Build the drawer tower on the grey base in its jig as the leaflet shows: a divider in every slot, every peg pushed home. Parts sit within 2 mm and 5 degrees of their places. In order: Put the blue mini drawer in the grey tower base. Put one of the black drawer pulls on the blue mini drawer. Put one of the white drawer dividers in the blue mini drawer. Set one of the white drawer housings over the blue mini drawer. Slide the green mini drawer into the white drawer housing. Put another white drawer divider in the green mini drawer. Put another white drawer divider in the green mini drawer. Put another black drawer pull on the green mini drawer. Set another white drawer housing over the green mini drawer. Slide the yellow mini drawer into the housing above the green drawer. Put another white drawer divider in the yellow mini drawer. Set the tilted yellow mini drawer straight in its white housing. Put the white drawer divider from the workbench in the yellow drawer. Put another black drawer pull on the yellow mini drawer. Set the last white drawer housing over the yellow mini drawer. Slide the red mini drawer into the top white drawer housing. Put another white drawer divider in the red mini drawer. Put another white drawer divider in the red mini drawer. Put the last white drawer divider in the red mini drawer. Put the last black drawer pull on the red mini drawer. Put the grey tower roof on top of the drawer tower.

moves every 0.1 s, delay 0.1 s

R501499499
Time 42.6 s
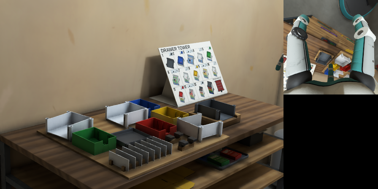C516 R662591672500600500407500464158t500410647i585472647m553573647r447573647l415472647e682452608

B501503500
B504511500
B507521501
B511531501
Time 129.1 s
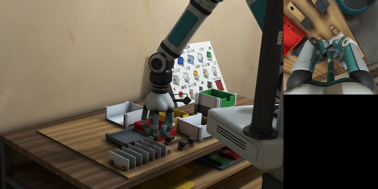C516 R521641614500600500426500433024t500480647i520494646m512516646r488517646l480494646e576498583

R503515499500497500500
R502517499500496500500
R501513499
R501507499
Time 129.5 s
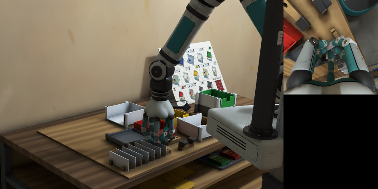C516 R522648613500600500430500429024t500480647i520494646m512516646r488517646l480494646e573500585

R501503499
hold
hold
hold
Ri495502500m497496500r503495500l505502500
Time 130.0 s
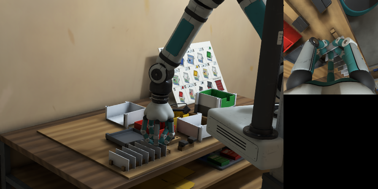C516 R522650613500600500430500429024t500480647i520494646m512516646r488517646l480494646e571502586

hold
Ri495502500m497496500l505502500
Ri495501500m497496500r503496500l505501500
Ri496501500m497496500r503496500l504501500
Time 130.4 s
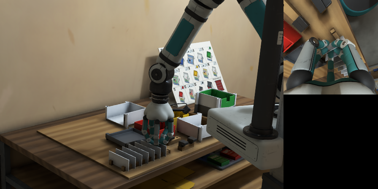C516 R522650613500600500430500429018t500480647i516495647m509513647r491513647l484495647e571502586

Ri495502499m497496499r503496499l505502499
Ri495502499m497495499r503496499l505502499
Ri495503499r503495499l505503499
Ri495504498m497495499l505505498
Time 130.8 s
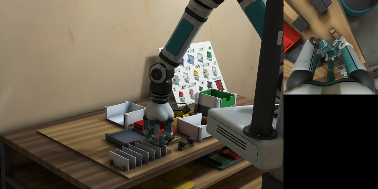C516 R522649613500600500430500429015t500480646i512495647m508511648r492511647l488495647e571501586

Ri496506497m496494498r504494498l505506497
Ri496507496l503507496
hold
R502498500
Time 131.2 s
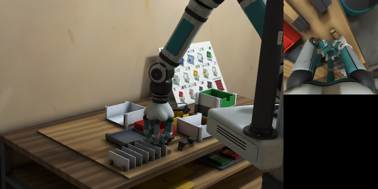C516 R522649613500600500430500429014t500480646i511496647m507510649r493510649l489496647e571501586

R502489500
R501478500
R501464500
R502453500500501500500
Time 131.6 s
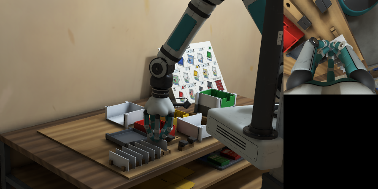C516 R522643613500600500430500429014t500480646i510496647m507511649r493510649l489496647e574499584

R506451506500507500500
R511456514500513501500
R518469525500516502500
R525482535499517502500
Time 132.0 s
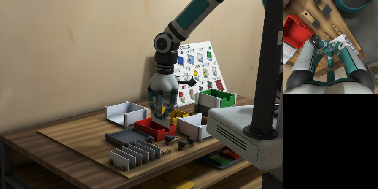C516 R525623618498600501421499439014t500480646i510496647m507511649r493511649l489496647e588492578

R528490540500518501500
R528492540501518501500
R528493539501518502500
R528493540501518502500
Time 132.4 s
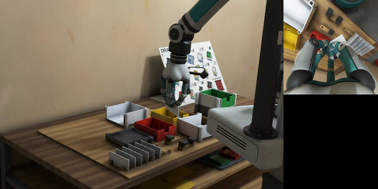C516 R537618635495600501407496463014t500480646i510496647m507511649r493511649l489496647e595490580

R529493540501518501500
R529493540501518501500
R528493540502518501500
R528493540502518501500
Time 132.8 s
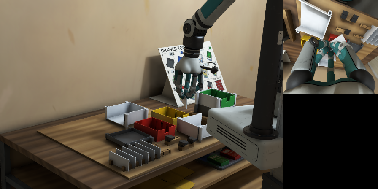C516 R549616654493600503401494490014t500480646i510496647m507511649r493511649l489496647e599491584

R528493539502518501500
R528494540502518501500
R527494541502517501500
R526495541502517501500
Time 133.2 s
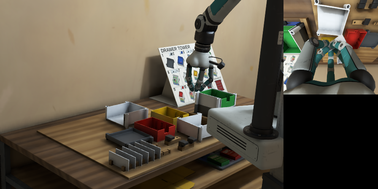C516 R561613672493599507402492518014t500480646i510496647m507511649r493511649l489496647e601492591

R525496541503518501500
R524496542503518501500
R523497543502518501500
R522498543502518501500
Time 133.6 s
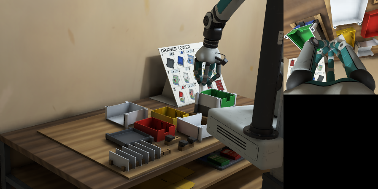C516 R571611692494599512411489543014t500480646i510496647m507511649r493511649l489496647e602496600

R522499543503518500500
R521500542503517500500
R518506537502513500500
R514511528502508500500
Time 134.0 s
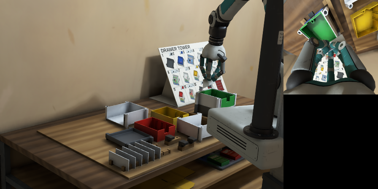C516 R580612711497599516425487565014t500480646i510496647m507511649r493511649l489496647e603502611

R508513516
R503512506501501500500
R501507501
hold
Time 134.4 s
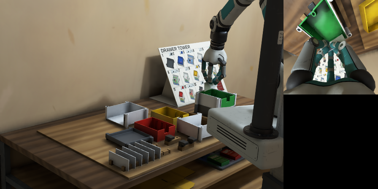C516 R583618718497599517429486569014t500480646i510496647m507511649r493511649l489496647e603508619

hold
hold
R501499499
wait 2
R501500499
R501503499500500501500
R501505499500500502500
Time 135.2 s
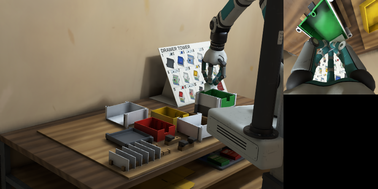C516 R583618718497598517429486569014t500480646i510496647m507511649r493511649l489496647e603508619

R501505499
R500504499
R499502498
R498500496
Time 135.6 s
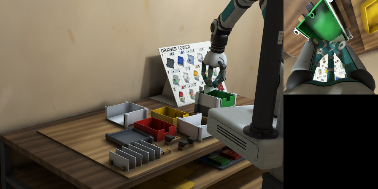C516 R583621717496598517429485569014t500480646i510496647m507511649r493511649l489496647e603508620

R500501497499500502500
R502503500496500504500
R503504502495500505500
R503503503496500504500
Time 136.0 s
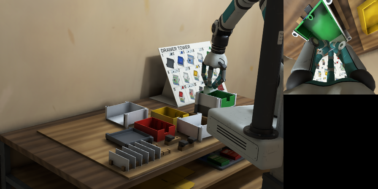C516 R583622717492599513430485569014t500480646i510496647m507511649r493511649l489496646e604509621

R503503501498500503500
R502504500
R502505499
R501505499
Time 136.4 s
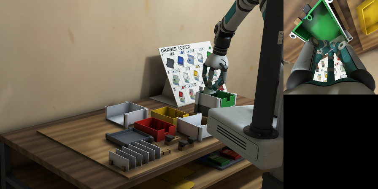C516 R583624718489599511430484570014t500480646i510496647m507511649r493511649l489496646e605512623

R501505499
R501505499
R501504499
R501504499
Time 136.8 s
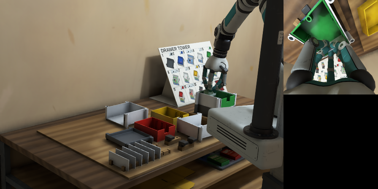C516 R584627718489599511430484570014t500480646i510496647m507511649r493511649l489496646e605512624

R501505499
R501505499
R501504499
R501504499
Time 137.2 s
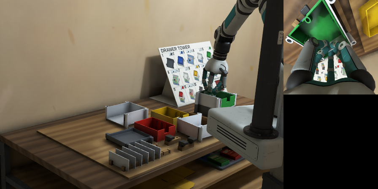C516 R584629718489599511430484570014t500480646i510496647m507511649r493511649l489496646e605513625

R501505499
R500505500
R500505500
R501503499
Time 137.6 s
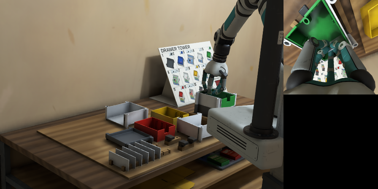C516 R584632718489599511430484570014t500480646i510496647m507511649r493511649l489496646e605514626

hold
R500499499
hold
hold
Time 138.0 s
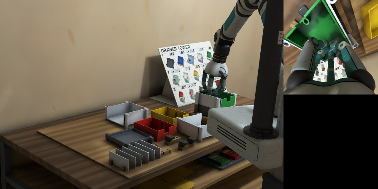C516 R584632718489599511430484570014t500480646i510496646m507511649r493511649l489496646e605515626

hold
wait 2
R501499499i501500500m498497498r502497498l499500500
Ri499500500m500499500r500499500l501500500
Rt500499500i501500500m500501500r500501500l499500500
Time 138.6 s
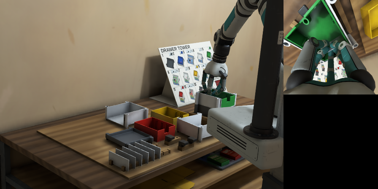C516 R584632718489599511430484570014t500480646i511495647m507511649r493511649l489495647e605515626

R501498499m501501500r499501500
R501490499t500498500i502501500m501501500r499501500l498501500
R500479498499499500500t500498500i502500500m501501500r499501500l498500500
R497468491499494500500t500496500i505499500m503503499r497503499l495499500
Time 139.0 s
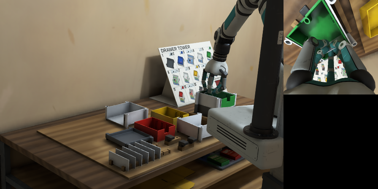C516 R584629718489599510430485570018t500478646i512495647m508512649r492512649l488495647e605514625

R492464482499488499500t500498500
R485476468499485499500m502502500r498502500l497500500
R480492457499484499500t500501500i504499500m502502499r499502499l496499500
R477500452499483498500t500502500i504499500m502503499r498503499
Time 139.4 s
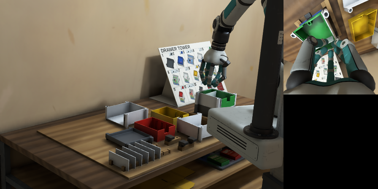C516 R579618707488599507418486556024t500476646i516494646m510515649r490515649l483494646e604506617

R477501452499482498500t500503500
R477502453499483499500t500503500m501501499r498501499
R476503454499483499500r499500499
R474504454499483498500
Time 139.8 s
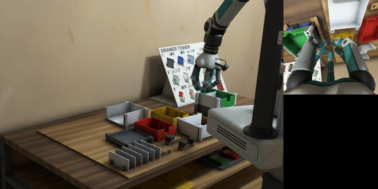C516 R568619686490599504406489532025t500479646i519493646m512517647r488517647l481494646e601499605

R473505455499483498500
R473506456499483499500
R472507456499483499500
R472507457499483499500
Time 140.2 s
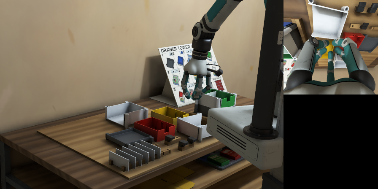C516 R556621666492600501400492506025t500480646i519493646m512517647r488517646l481494646e598495596

R471508457500483499500
R471508458500483499500
R471508457500483498500
R471508457500483499500
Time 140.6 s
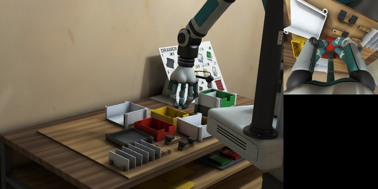C516 R542625646495600499402495479025t500480646i519493646m512517647r488517646l481494646e593493590

R472508457500483499500
R472508457500483499500
R471508457500483499500
R471508458500483499500
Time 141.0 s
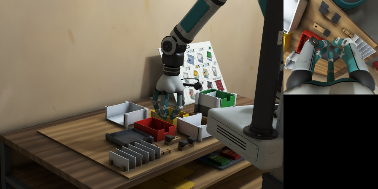C516 R529630627498600499411498454025t500480646i519493646m512517647r488517646l481494646e587494584

R472509460500483500500
R478514467500486500500
R485519476500490500500
R492518487500495500500
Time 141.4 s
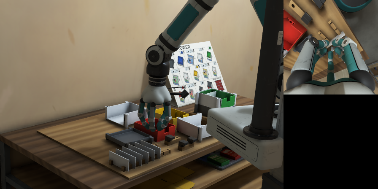C516 R518635611500600500424500435025t500480646i519493646m512517647r488517646l481494646e579496580

R498514495
R501507499500500501500
hold
hold
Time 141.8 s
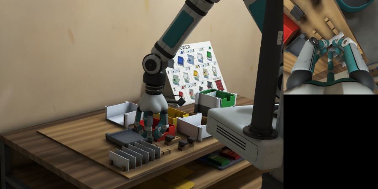C516 R516641609500600500426500433025t500480646i519493646m512517647r488517646l481494646e574498581

hold
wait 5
R502504499500499500500
R502510499500497500500
R502515499500496500500
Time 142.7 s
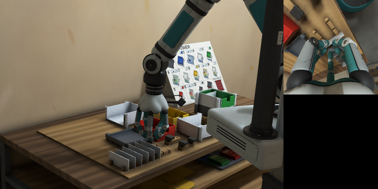C516 R516642608500600500426500432025t500480646i519493646m512517647r488517646l481494646e574499581

R502516498500497500500
R502513499500498500500
R502508499
hold
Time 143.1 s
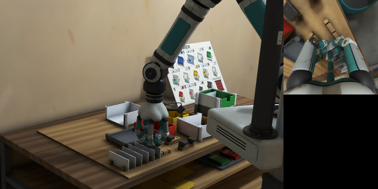C516 R517648608500600500430500429025t500480646i519493646m512517647r488517646l481494646e569502583

R501500500
hold
hold
R501499499i495502500m497495500r503496500l505502500
hold
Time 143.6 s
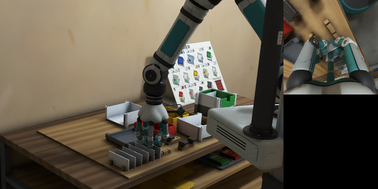C516 R517650608500600500430500429025t500480646i519493646m512517647r488517646l481494646e569502584

Ri495502500r503496500l505502500
Ri495502500m497496500r503496500l505502500
Rm497496500r503496500l504501500
Ri496502499m497496499r503496499l504501499
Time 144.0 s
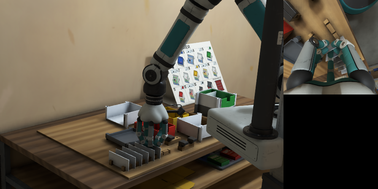C516 R517650608500600500430500429018t500480646i514495647m509512647r491513647l486495647e569502584

Ri495503498m497495499r504496499l505502498
Ri494504498m497495499r504496499l506504498
Ri493505497r504496499
Rm497495498r504494498l505505498
